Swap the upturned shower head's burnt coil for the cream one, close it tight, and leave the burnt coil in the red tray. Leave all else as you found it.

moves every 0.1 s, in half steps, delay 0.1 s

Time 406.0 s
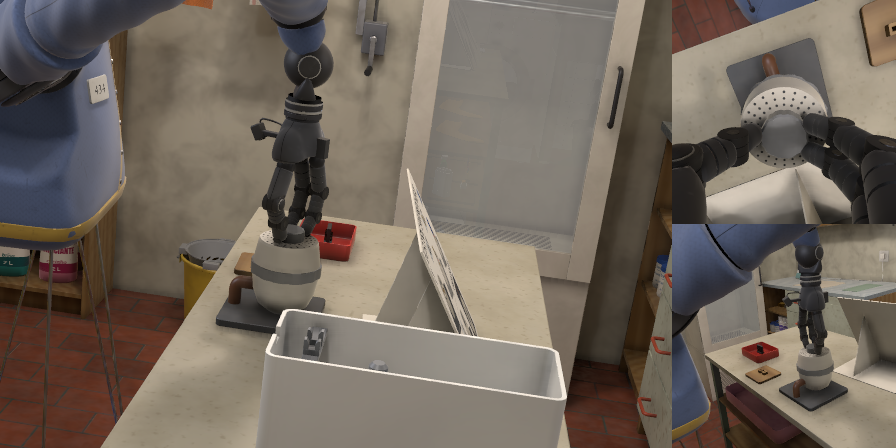C517 R496636682500600500550500587037t500468677i515527678m485528678e473512583

R501496504499534498500
R501496504500522500500
R501498504500510500500
hold
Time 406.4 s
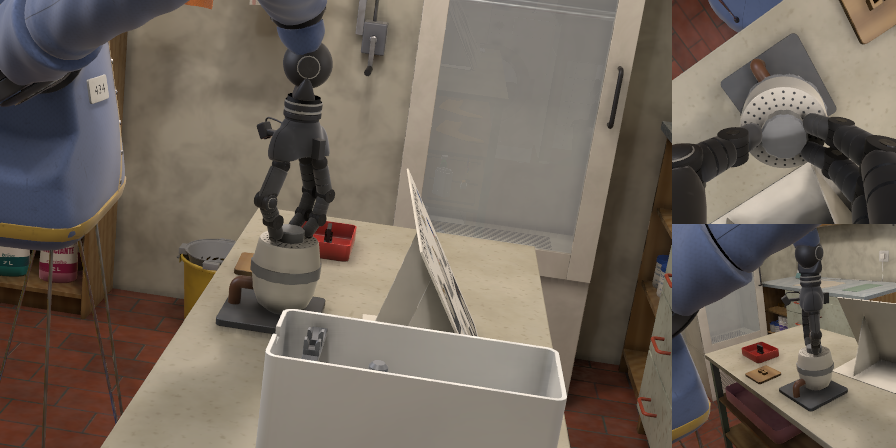C517 R496636682500600500568500574037t500468677i515527678m485528678e474513583

hold
R501496504498508501500e498496501
R501496504500514500500e496496501
R501496504500512500500
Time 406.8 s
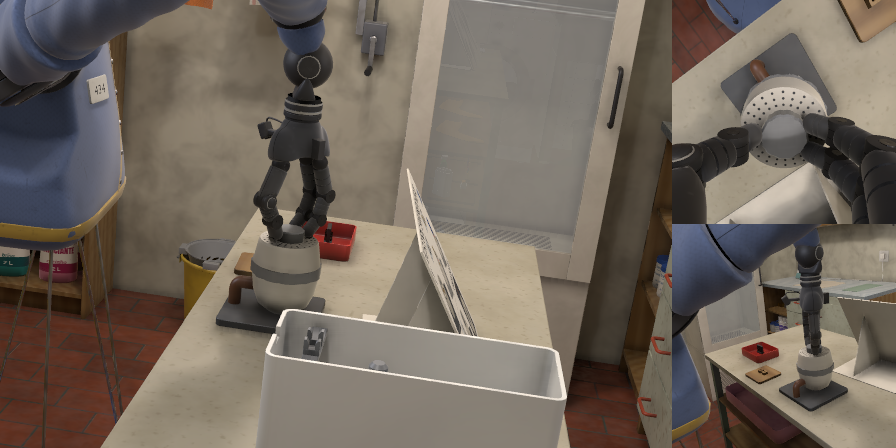C517 R496636682500600500570500572037t500468677i515527678m485528678e474512583

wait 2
Rt500522492i500485495m500483495
R501494504t500508498i500495499m500494499
Rt500499500i500501500m500501500
Rt500498500i500502500m500502500
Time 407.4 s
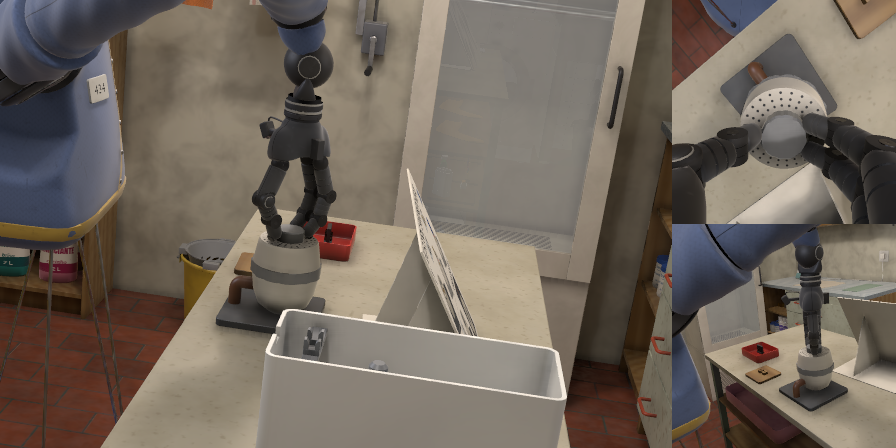C517 R496636682500600500573500569038t500467677i515527678m485528678e474512583

Rt500498500i500504500m500503500
R499492502t500497500i500504500m500504500
R499476502t500489500i500514500m500512500
R499456502t500481499i500520500m500519500
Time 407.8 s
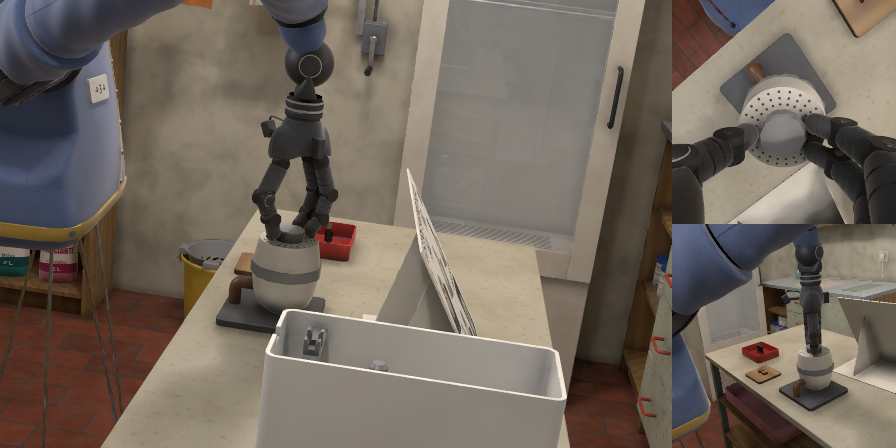C517 R497635682500600500573500568045t500463677i515530678m485532678e473511583

R499432502t500487500
R497414503t500494500e455460490
R497412503e454458493
R499422502e463468494
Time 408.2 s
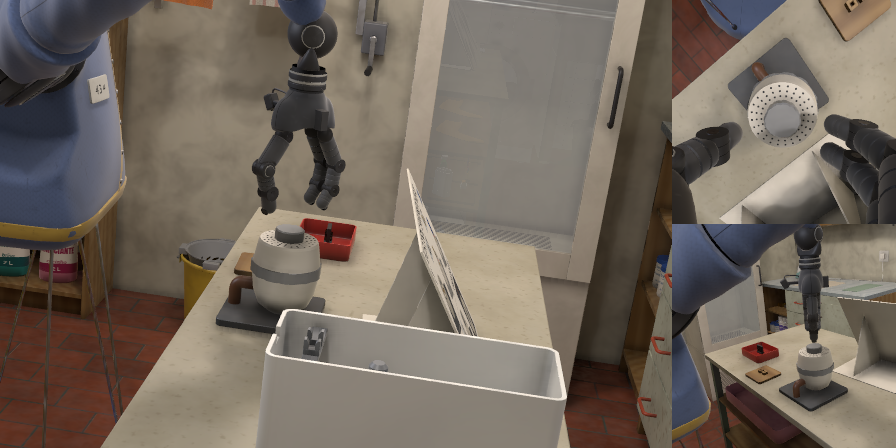C517 R497622682500600500573500568079t500447677i515549678m485549678e466504582

R501442502e474480495
R501462502e482488495
R499480502
hold
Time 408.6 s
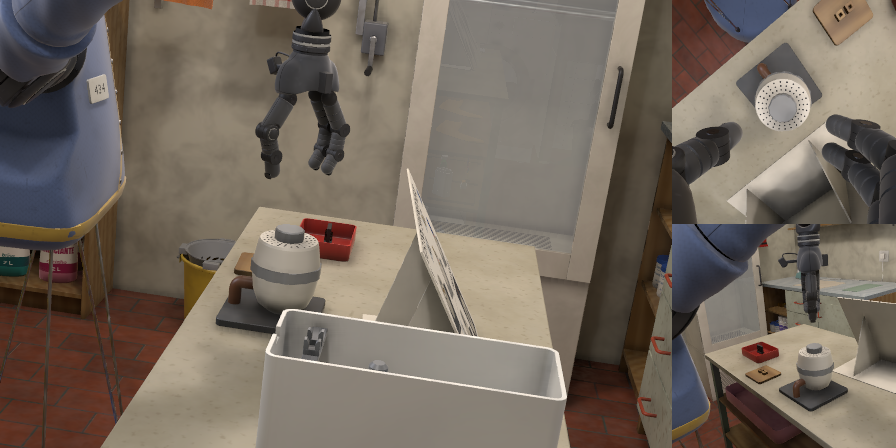C517 R497609682500600500573500568080t500447677i515550678m485550678e460498582

hold
hold
hold
hold
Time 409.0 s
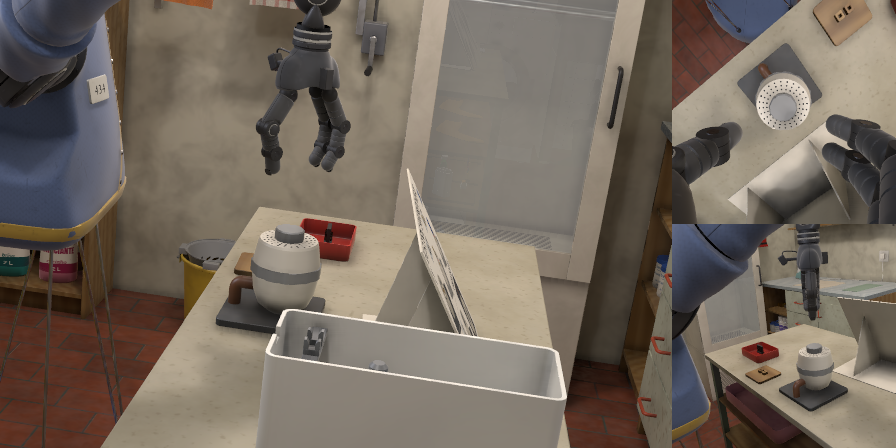C517 R497608682500600500573500568080t500447677i515550678m485550678e460498582

hold
hold
hold
hold
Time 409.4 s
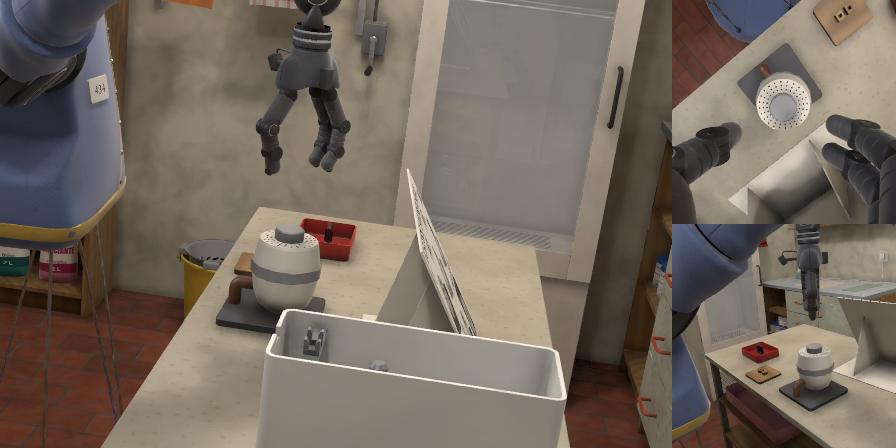C517 R497608682500600500573500568080t500447677i515550678m485550678e460498582

hold
hold
hold
hold
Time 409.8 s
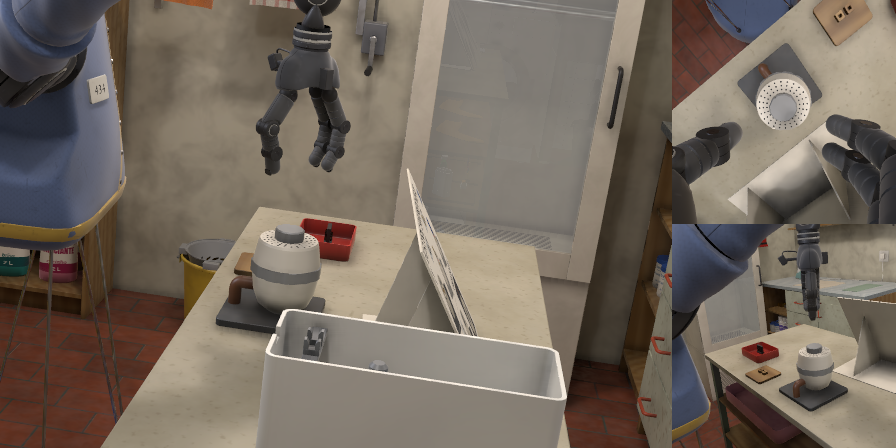C517 R497608682500600500573500568080t500447677i515550678m485550678e460498582

done
